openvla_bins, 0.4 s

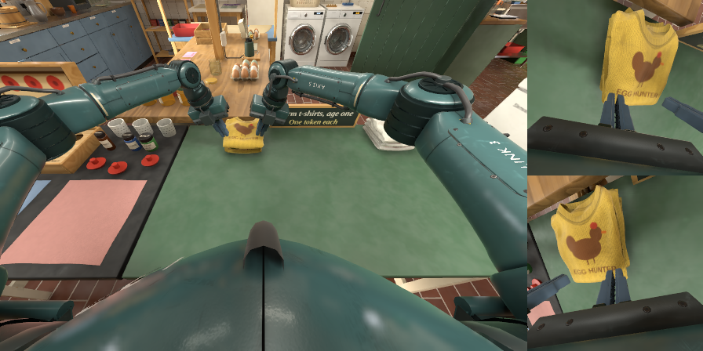R -12 -152 611, -30 49 82, 95 16 25, 4. L -137 -149 610, 29 50 82, 96 -16 -24, 4. Base. Head 0 50. Camera 463, 0 -64 -77

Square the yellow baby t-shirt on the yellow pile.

139 123 113 131 126 130 23 122 122 114 131 131 128 23 128 128 128 128 128
